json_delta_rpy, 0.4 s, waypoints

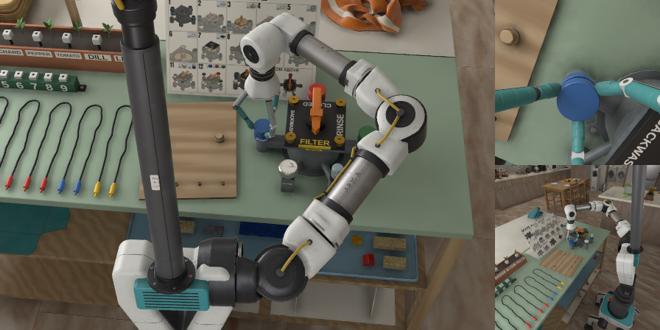R 589 -159 91, 1 0 -100, -6 -100 0, 41, tips 0 -26 198, 24 14 199, -23 14 199. Base. Camera -454 -190 1411, 57 4 -82, 4 -100 -2

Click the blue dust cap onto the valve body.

{"arm": {"position": {"x": 0.7, "y": -0.2, "z": 4.0}, "rotation": {"roll": 0.1, "pitch": -0.2, "yaw": 0.0}, "grip": 0.16, "thumb": {"thumb_x": 0.0, "thumb_y": 8.3, "thumb_z": -2.4}, "index": {"index_x": -14.1, "index_y": -7.1, "index_z": -4.5}, "middle": {"middle_x": 13.8, "middle_y": -6.6, "middle_z": -4.4}}, "base": {"forward": 0.2, "left": -0.4, "turn_left": 0.0}}
